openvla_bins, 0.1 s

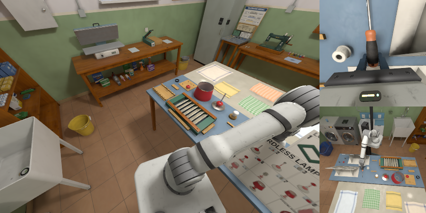R 679 270 713, 7 71 70, 68 48 -55, 32. Base. Camera 772, 0 -66 -75

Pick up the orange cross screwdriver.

121 108 122 126 121 120 2 128 128 128
